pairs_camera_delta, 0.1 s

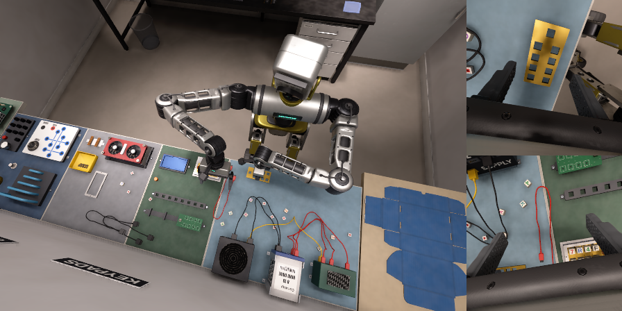R -73 116 889, -5 71 70, -98 -18 12, 110. L 125 72 1036, 4 35 94, 24 -91 33, 76. Base. Camera 1935, -5 -34 -94

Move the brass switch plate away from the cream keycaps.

R: position x=+0 y=+0 z=+0 | L: position x=+3 y=+10 z=+26 rotation rx=+0.0 ry=+0.1 rz=+0.4 grip=-7 | base forward=+0 left=+0 turn_left=+0.0
